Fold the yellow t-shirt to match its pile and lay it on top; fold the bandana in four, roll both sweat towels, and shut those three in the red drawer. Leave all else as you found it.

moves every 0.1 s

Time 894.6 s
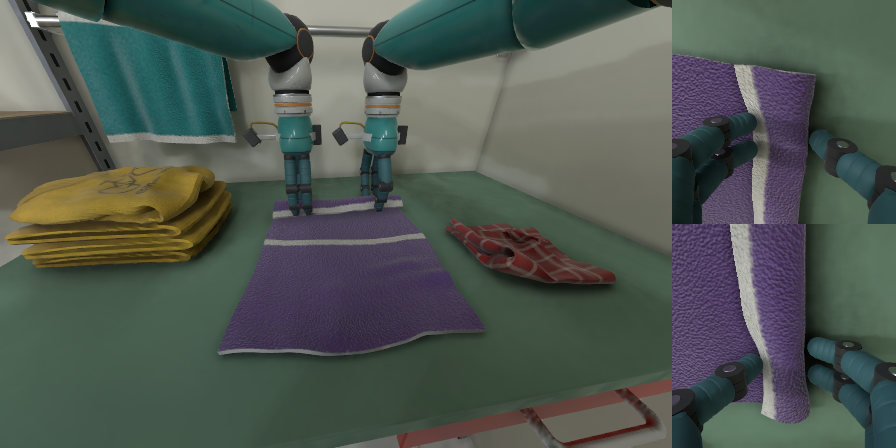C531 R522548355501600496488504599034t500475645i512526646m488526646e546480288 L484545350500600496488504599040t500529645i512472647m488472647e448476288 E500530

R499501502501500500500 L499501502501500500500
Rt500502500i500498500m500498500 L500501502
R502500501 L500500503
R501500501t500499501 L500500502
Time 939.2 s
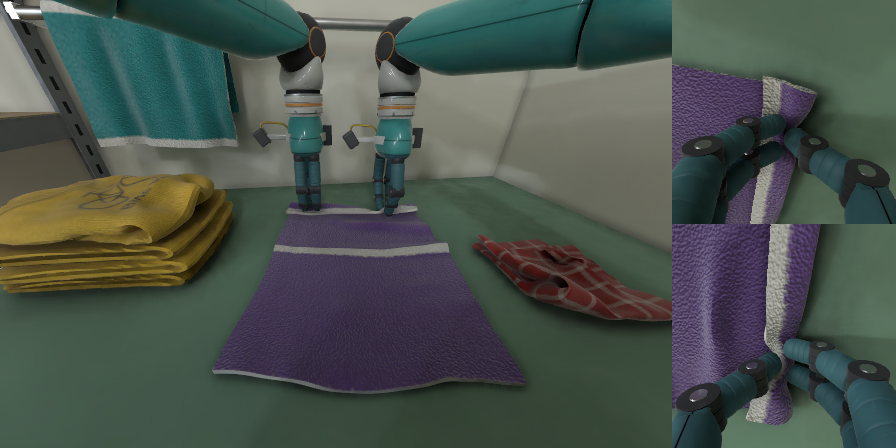C531 R527548348501600494493506600001t500490646i512508646m488509648e566486289 L489545349500600499493501600000t500509647i512493647m488492647e449476288 E500530

R501498499513506501500e533503495 L500495498510506500500
R501496498513505501500 L500494498510505500500
R501496497513504501500 L500494497511504500500e477487499
R500496496514502500500 L500495496512502499500e476486499
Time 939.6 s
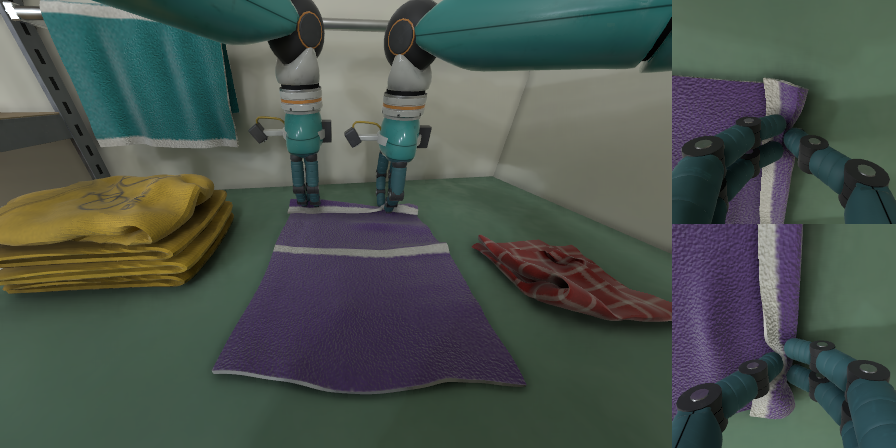C531 R527546348500599514501486599001t500491646i512509647m488509648e579487287 L489543348500599515501485599000t500509647i512493647m488492647e437471288 E500530

R500495495514501500500 L500494495514500499500
R500495493514500500500 L500494494514500499500
R500496492514500500500 L500495493514500499500
R500498491514500500500 L499497491514500500500
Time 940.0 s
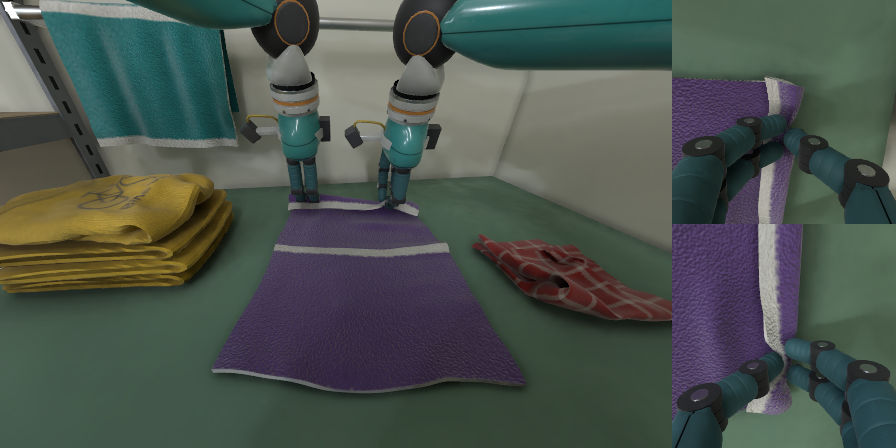C531 R527543346501594535502465594000t500491646i512509647m488509648e588488284 L489540346501593536501464593000t500509647i512494647m488492647e428466287 E500530

R500498490514500500500 L500498490514500500500
R500499488514500499500 L500499488513500500500
R500499488513500500500 L500499488512500499500
R500500492507500500500 L499499493508500499500
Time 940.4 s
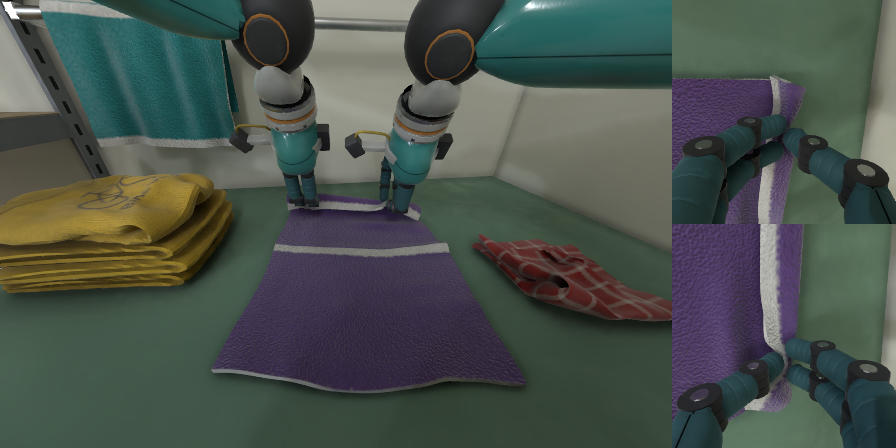C531 R527542341501584554501446584000t500492646i512509647m488509648e595491281 L488539342501584554501446584000t500508647i512494646m488493647e423464285 E500530

R500501498502500500500 L500501497
hold
hold
hold
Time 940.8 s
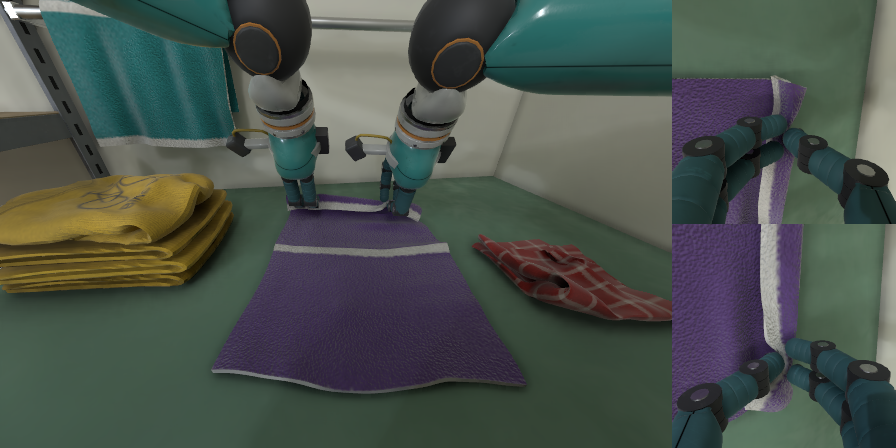C531 R527542341501583556501444583000t500492646i512509647m488509648e595492280 L489539341501583556501444583000t500508647i512494646m488493647e422465285 E500530

L500500500
B496500500
B485500500
B475501500
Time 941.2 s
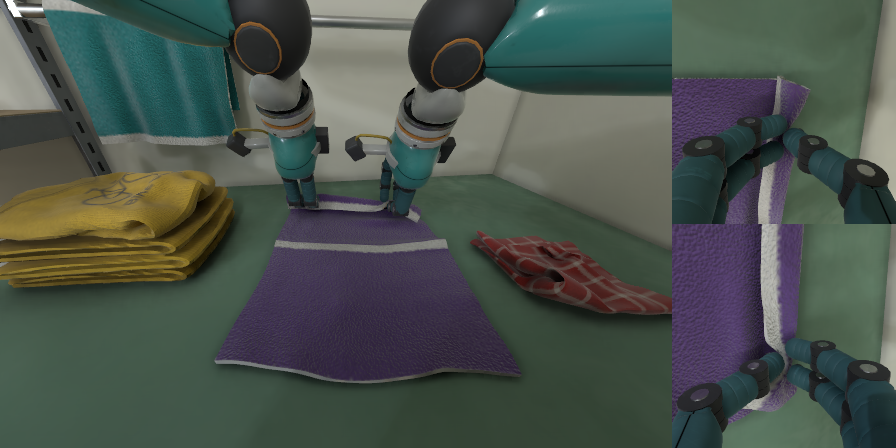C531 R527542341501583555501445583000t500492646i512509647m488509648e595491280 L489539341501583555501445583000t500508647i512494646m488493647e422464286 E500530

B474501501
B485501501
hold
hold
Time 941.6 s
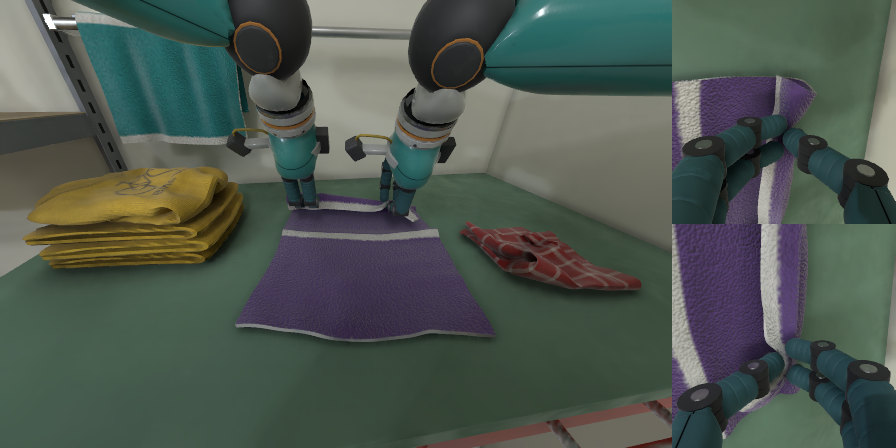C531 R527542341501583556501444583000t500492646i512509647m488509648e595492280 L489539341501583556501444583000t500508647i512494646m488493647e422464285 E500530

hold
hold
hold
hold
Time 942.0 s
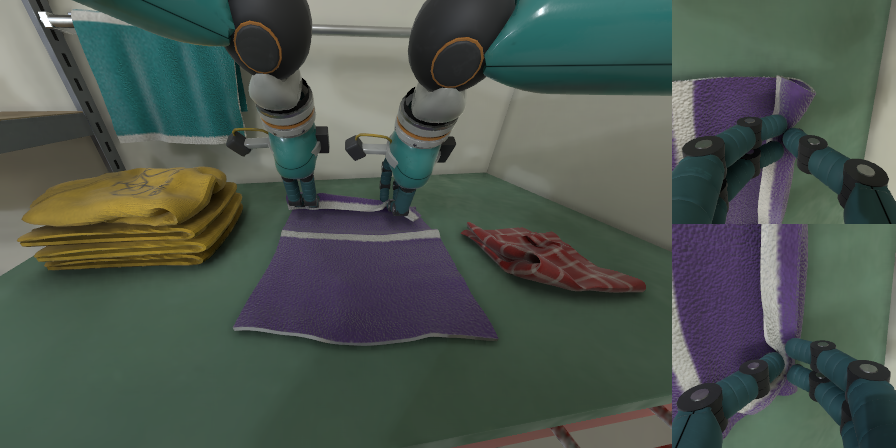C530 R527542341501583556501444583000t500492646i512509647m488509648e595492281 L489538341501583556501444583000t500508647i512494646m488493647e422465286 E500530

hold
hold
hold
R500501496503500500500 L500502496503500500500
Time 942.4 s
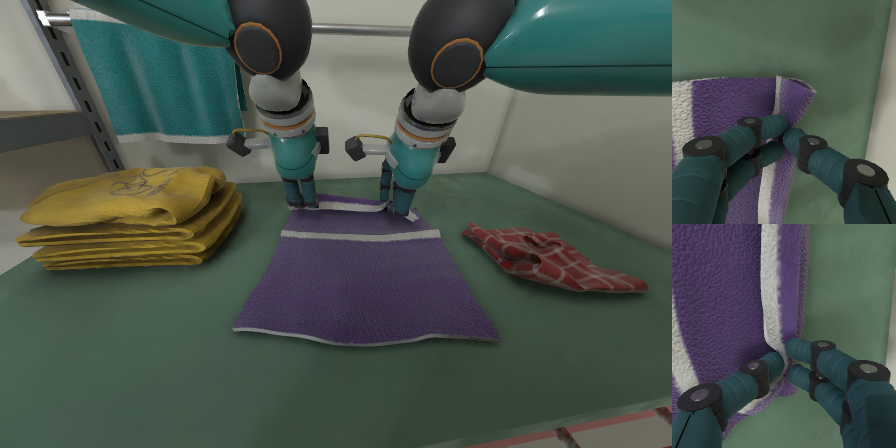C531 R527542341501583556501444583000t500492646i512509647m488509648e595492280 L489539341501582557501443582000t500508647i512494646m488493647e422465285 E500530

R501502493505500500500 L501504494505500500500
R501504494 L501507494
R500505496 L501507496
R500507497499500500500 L500508497499500500500
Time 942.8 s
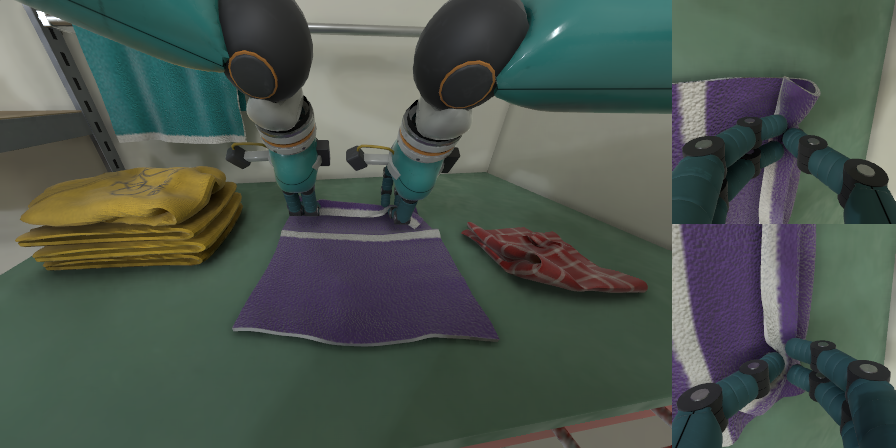C531 R527544338501581559501441580000t500492646i512509647m488509648e597494279 L489541339501580559501441580000t500508646i512494646m488493647e422467285 E500530

R500507499497500500500 L500507499497500500500
R500505500 L500504500
hold
hold
hold
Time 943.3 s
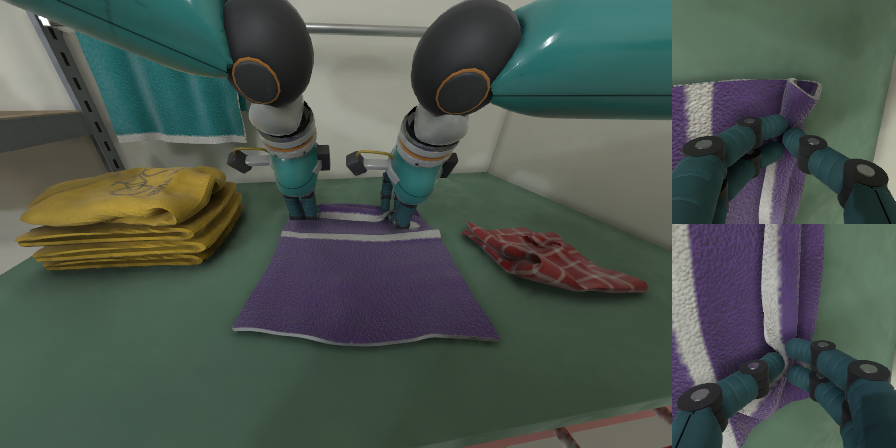C531 R527545338501582557501443582000t500492646i512509647m488509648e596494279 L489543339501582557501443582000t500508646i512494646m488493647e422467285 E500530

R500500499 L500500498
R500500497499500500500 L500500497499500501500
R500500496 L500500496
R500499496499500500500 L500499496499500500500
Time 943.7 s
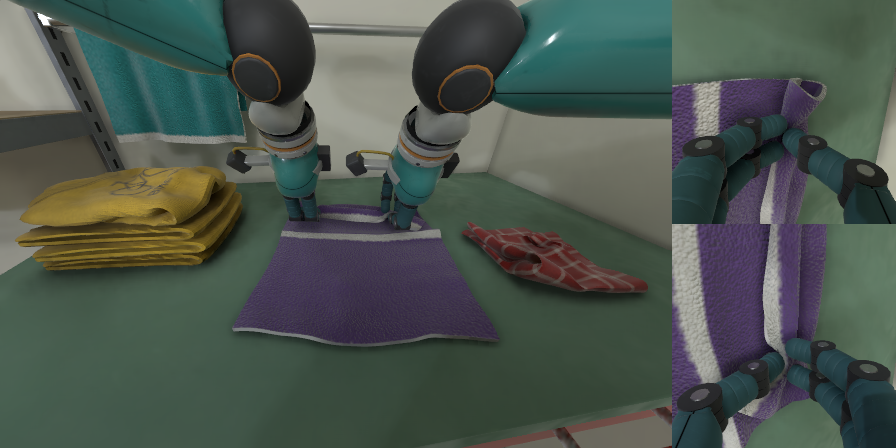C531 R527545337501582557501443582000t500492646i512509647m488509648e596494279 L489543337501582557502443582000t500508646i512494646m488493647e422467285 E500530

hold
hold
hold
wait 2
R500499499494500500500t500511495i500492496m500490495 L500499500494500500500t500488494i500507497m500509496
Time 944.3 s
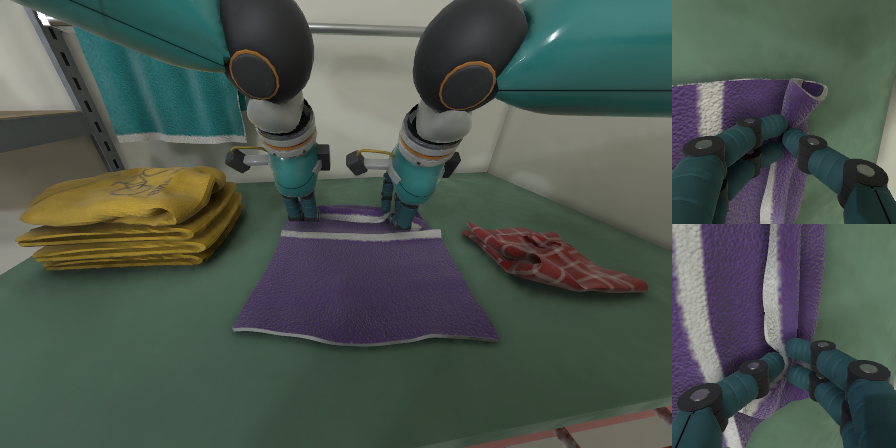C531 R527545336501583556501444583000t500492646i512509647m488509648e597494279 L489543337501583556501444583000t500508646i512494646m488493647e422467285 E500530

R500498499488500500500t500503497i500498498m500497497 L500498499488500501500t500497497i500500499m500502498
R500498500485500500500t500494499i500504499m500504498 L500498500485500501500t500506499i500493500m500494499
R501500501484500500500t500491500i500506500m500507499 L500500501484500500500t500509499i500491500m500491500
R501501502484500500500t500491501i500507501m500507500 L500501502484500500500t500509500i500491500m500491500
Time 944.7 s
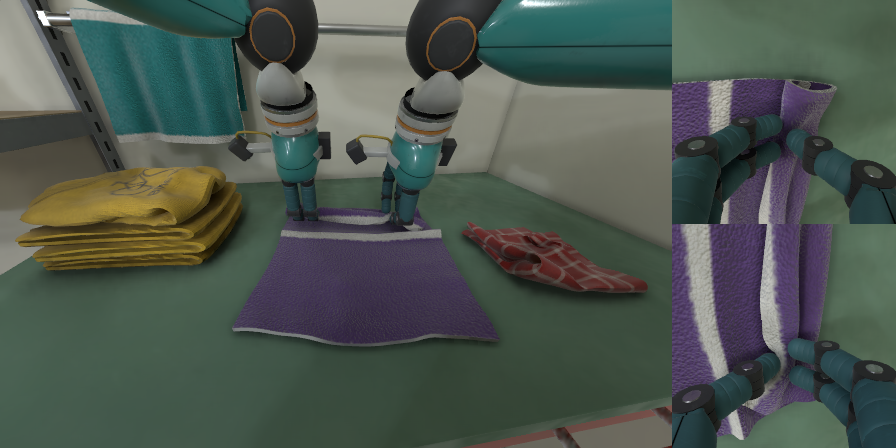C531 R527545336501592538501462592008t500487645i512512646m488512646e594491281 L489542336500592538501462592007t500513645i512489646m488489646e424465286 E500530

R500502502484500500500t500495501i500504501 L499502502484500500500t500505500i500495500m500495500
R500502502484500500500t500499500m500501500 L500503502484500501500
R500502503484500500500 L500503503484500501500
R500503504485500500500 L500503503485500500500
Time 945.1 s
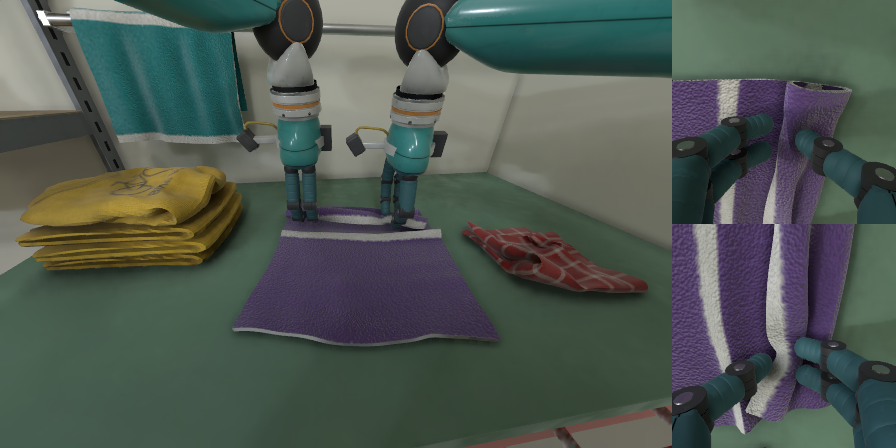C531 R527546336501599514501486599017t500483646i512516647m488516646e587490284 L489543337500599514501486599016t500517645i512484646m488484646e430468287 E500530

R500502504486500500500 L500503503487500500500
R500502504489500500500 L500503504489500500500
R500502503493500500500 L500502503492500501500
R500502502496500500500i500501500
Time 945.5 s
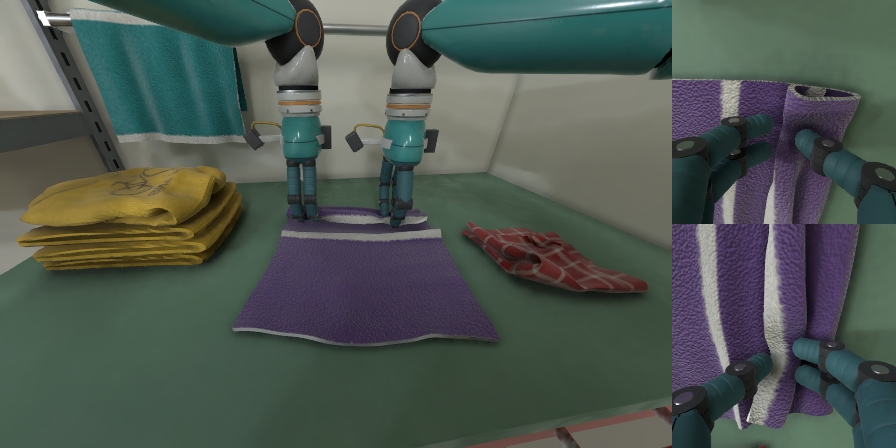C531 R527547337500600498501502600016t500483645i512515646m488516646e580488286 L489544338500600497501503600016t500517645i512484646m488484646e437472288 E500530

L500500501499500500500
R500502500
Ri500503501
Rm500501501
Ri500503501
hold
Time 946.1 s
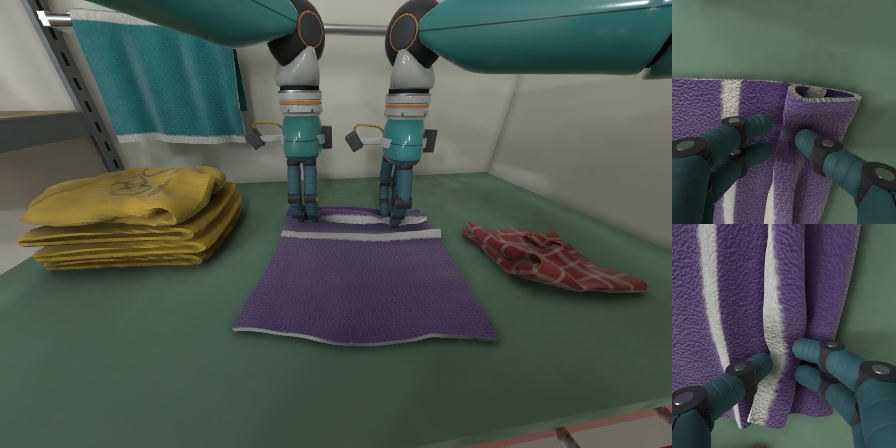C531 R527547337500600496501504600016t500483645i512515646m488516647e579488286 L489544338500600496501504600016t500517645i512484646m488484646e438472288 E500530

Ri500504501
Lt500499500
Ri500504502
Lt500500501
hold
Ri500504502
L500501501
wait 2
Ri500505502
R499502500 L498500499t500501500 B501500499
R495502499500499500500 L495500497500499500500 B503501495
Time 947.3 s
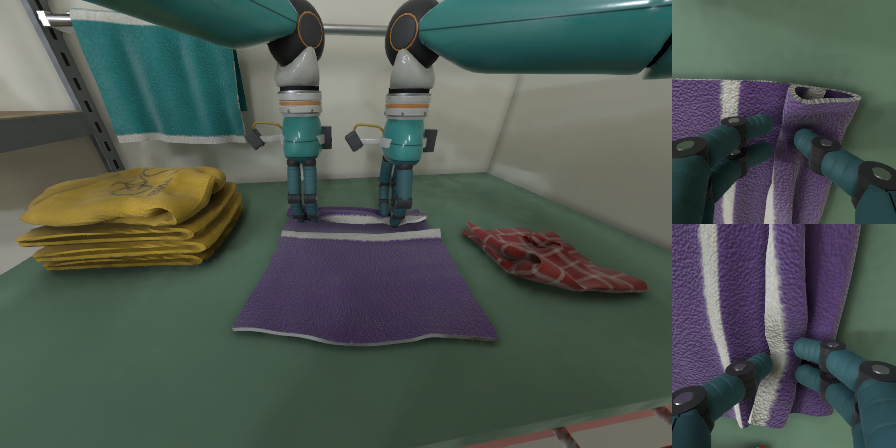C531 R527546337500600496501504600016t500483645i512515647m488516647e579488287 L489544338500600496501504600016t500517646i512484646m488484646e437472288 E500530

R491502498500498500500m500500499 L491500495500498500500 B505502489
R489502497500497500500 L488501493500497500500 B506503485
R488502496500497500500 L488500492500497500500e484494498 B507503484
R490502496501497499500 L490500493500497500500e487493498 B507503486
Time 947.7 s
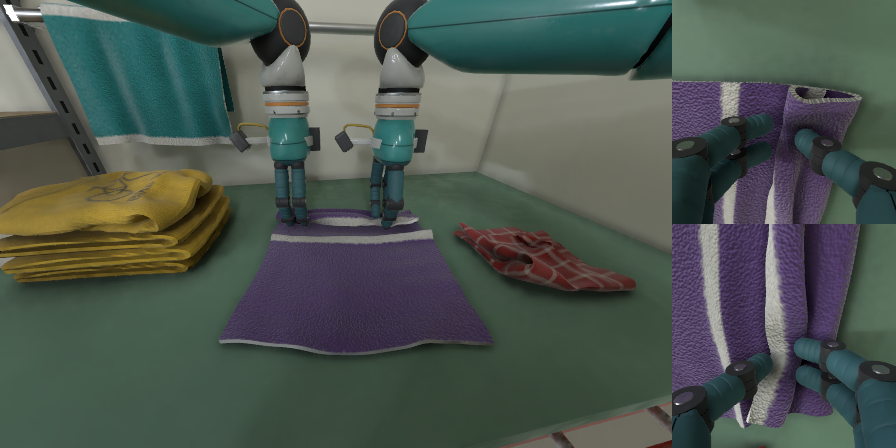C531 R522546336500600496498504600016t500483645i512516647m488516646e577489287 L484545335500600497498503600016t500517646i512484646m488484646e431470287 E500530

R493502497 L493500495t500500499 B505502489
R497503499500499500500
R500502499
Rm500500501 Lt500501500
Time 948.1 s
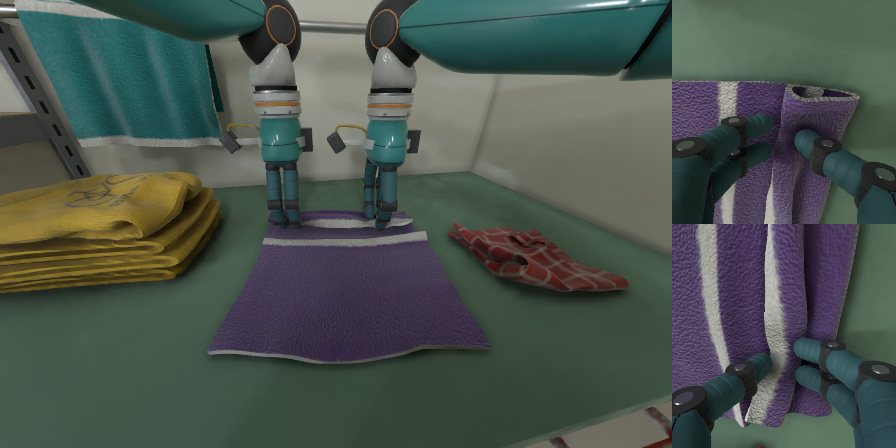C531 R520546335500600496495504600017t500483645i512516647m488516646e576489287 L482545333500600497496503600016t500517645i512484646m488484646e428469287 E500530

Ri500505501
hold
Rm500499500
Ri500503501m500499500
Lt500500501
hold
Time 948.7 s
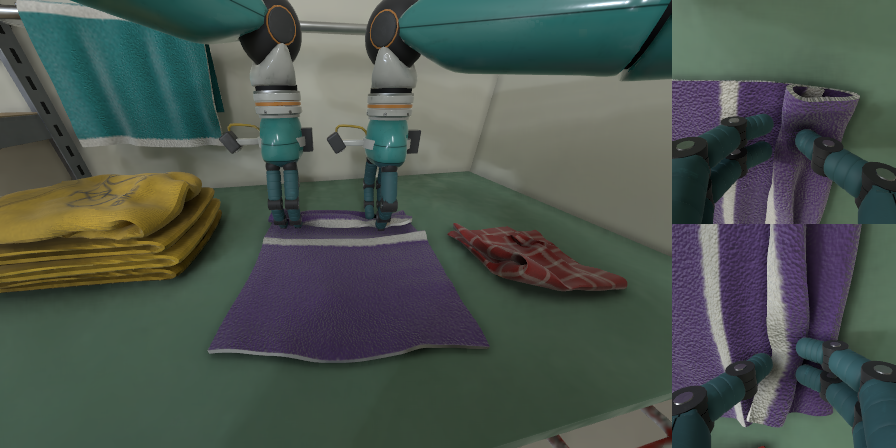C531 R520546335500600496495504600017t500483645i512517647m488516647e576489287 L482545333500600497496503600016t500517645i512484646m488484646e428469287 E500530

hold
R500492500501500500500t500498500i500504501m500501500 L500490500501500500500t500502500i500498500m500498500
R501485501503500500500i500505501 L500482501502500500500
R501486505 L500483508503500500500
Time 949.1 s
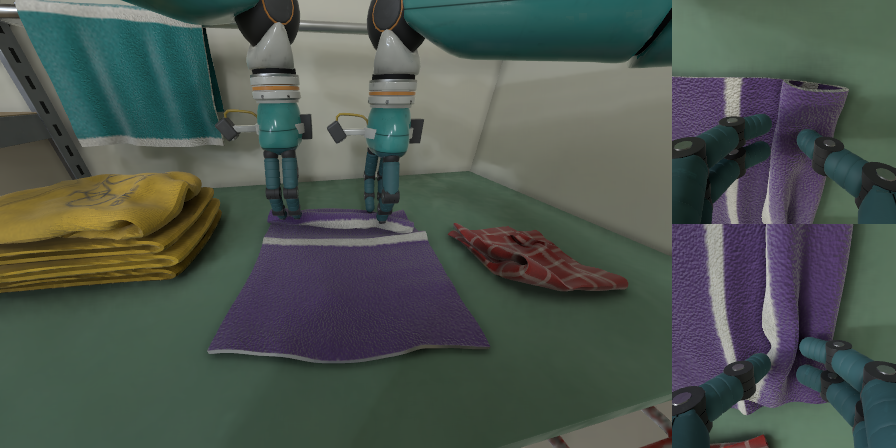C531 R521542335500600499495501600021t500481645i512521647m488517647e577487287 L482540334500600499496501600019t500519646i512482646m488482646e427467287 E500530

R500492509502501499500i500499500m500501500 L500491514
R499496513i500497499 L500496519
R499499516500500500500 L499499522
R499506515497500500500 L499507519497499500500
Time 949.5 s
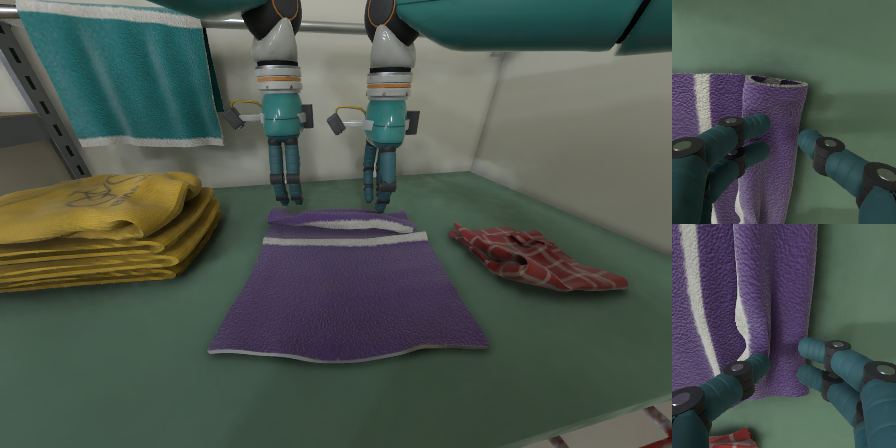C531 R520541341500600499496501600020t500481645i512519647m488518647e573485288 L482538342500600499496501600020t500519646i512482646m488482646e432467288 E500530

R499513513494500500500 L499515514494499500500
R500518509491500500500 L499520508491500500500
R500517504491500500500 L500519503491501500500
R500510500494499500500 L500513500494500500500
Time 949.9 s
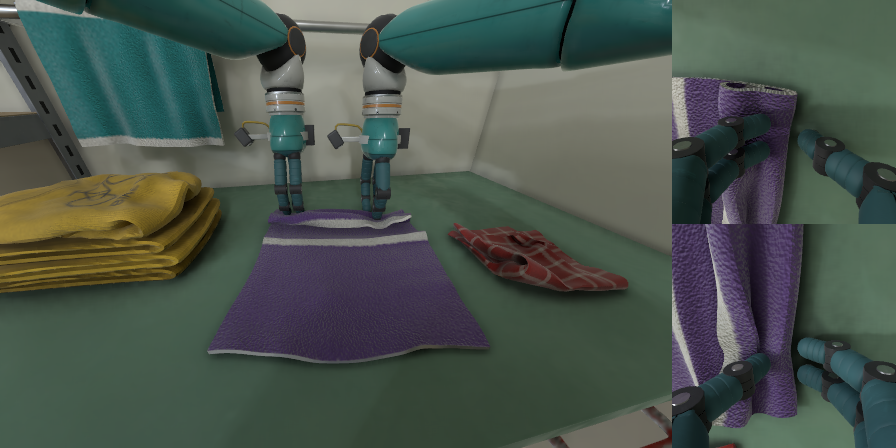C531 R520548344500599486496514599020t500481645i512519647m488518647e561485289 L482545345501599486496514599020t500519646i512482646m488482646e445475288 E500530

hold
R500503499500500499500
R500503500
Li500499501
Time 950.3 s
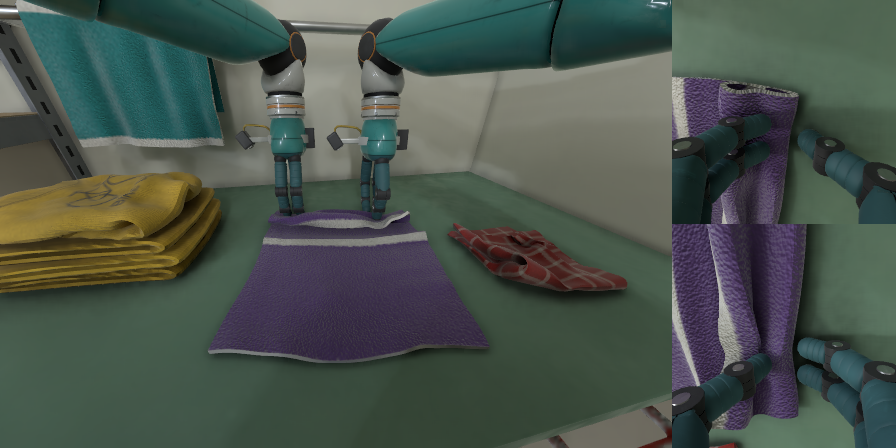C531 R520548344501599485495515599019t500482645i512518647m488518647e558485289 L482546345501599486495514599020t500519646i512482646m488482646e447476288 E500530

Rt500498501
hold
Lm500500501
Rt500502501i500496500m500495500 Lt500496500i500504501m500503501
R500502499t500503501i500495500m500494500 L500500499501500500500t500495500i500505500m500504500
R500502498t500504500i500495500m500494499 L500500498t500495500i500505500m500506500
R500503497499500500500t500505500i500495500m500494499 L500501498t500495500i500506500m500506500
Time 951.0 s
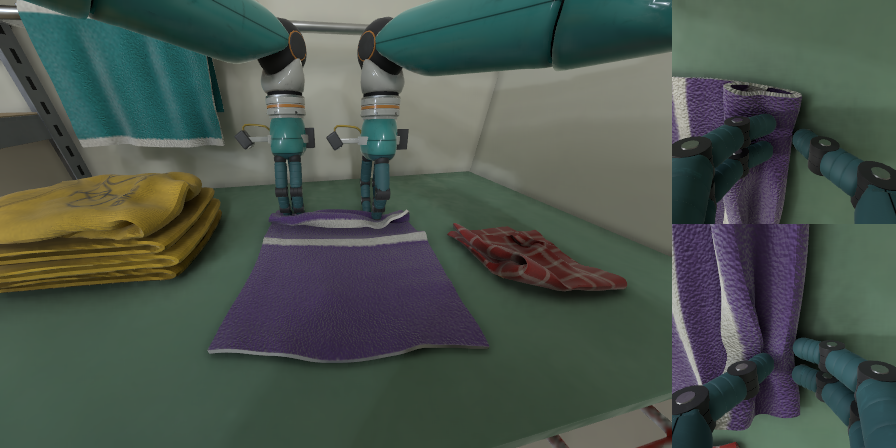C531 R520548343501599485495515599012t500484645i512514647m488513647e559485289 L482546344501599487495514599012t500515646i512486647m488485647e445476288 E500530

R500503497t500505500i500495500m500494500 L500501498t500495500i500505500m500505500
R500502497t500504500i500495500 L500500498t500495500i500506500m500506500
Rt500505500i500495500m500494500 L500500498t500495500i500506500m500506500
R501503499501501500500t500505500i500494500m500493499 Lt500495500i500506500m500506500
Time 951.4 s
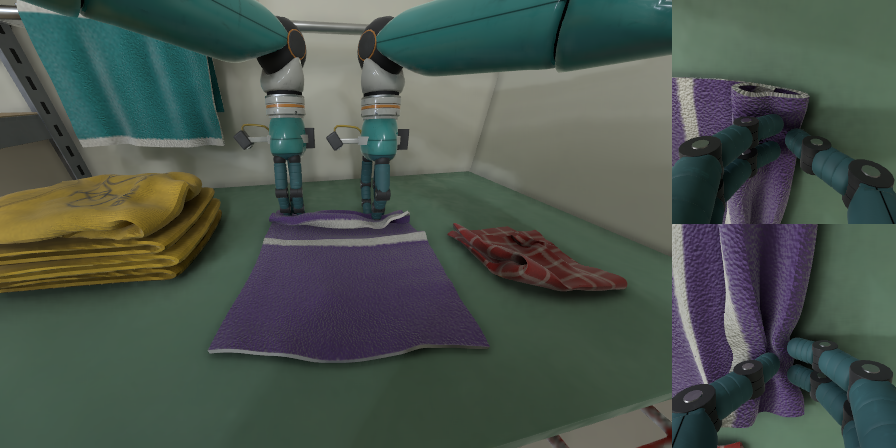C531 R520547342501599484495516599005t500488646i512510647m488509648e560485289 L482546343501599486495514599000t500509646i512492647m488491647e444475288 E500530

Rt500500499i500493499m500492499 Lt500495500i500506500m500507500
Ri500492499m500491499 Lt500494499i500506499m500507499
Rt500500499i500492498m500492498 L500501501501500500500t500498499i500503499m500504498
R500503500501500500500t500503499i500497498m500495497 Lt500494497i500506497m500507497
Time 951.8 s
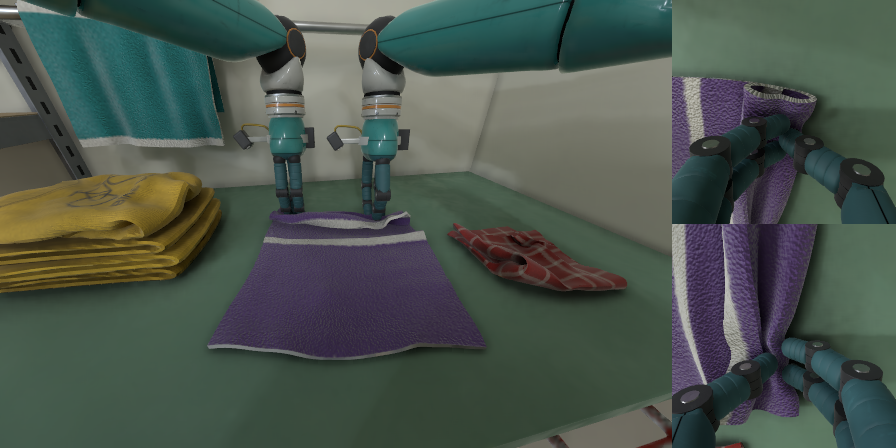C531 R520547342501599485496515599002t500486645i512506648m488505649e560486289 L482545343501599487495513599000t500505646i512496647m488495648e443475288 E500530

Rt500508498i500494497m500493496 Lt500490496i500509496m500509496
Rt500512496i500492496m500491495 Lt500489495i500510496m500510496
Rt500513495i500491495m500490495 Lm500509496
Ri500491496
Rt500511495m500491496 Lt500490495
hold
Li500508496
